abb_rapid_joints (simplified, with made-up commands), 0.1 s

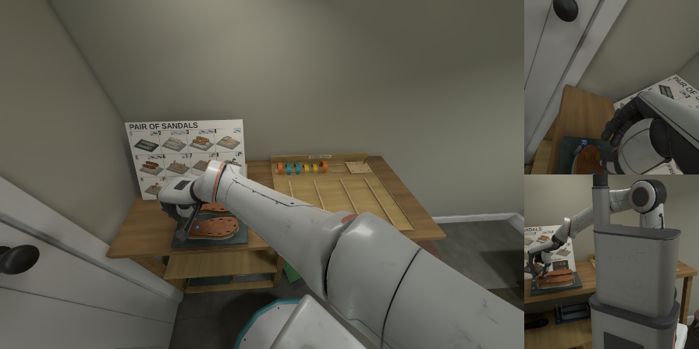R joints -83 3 114 37 30 -67, 43 602 882, -6 17 -98, -29 94 18, 20, tips 18 42 178, 34 84 179, 9 84 178, -14 57 94, -31 55 85. Torso joints 320. Base. Head 43 46. Camera -2 213 1388, 51 47 -72, 68 -73 0
MoveAbsJ [-82.5,2.6,113.6,37.3,30.3,-66.9], v10, fine, tool0;
g_MoveTo 20.2;
Set_thumb [18.1,42.0,178.4];
Set_index [34.1,83.5,178.5];
Set_middle [9.1,83.5,177.5];
Set_ring [-13.8,57.4,93.6];
Set_little [-30.6,55.1,84.7];
Set_torso [320.3];
Set_base [0.0,0.0,0.0];
Set_head [43.0,46.1];

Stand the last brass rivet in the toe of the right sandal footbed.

MoveAbsJ [-78.9,1.1,114.7,38.2,33.2,-71.6], v200, fine, tool0;
g_MoveTo 14.8;
Set_thumb [20.6,48.3,176.9];
Set_index [34.2,83.5,178.6];
Set_ring [-13.9,57.7,93.2];
Set_little [-30.1,56.0,84.0];
Set_base [0.0,-0.3,0.0];
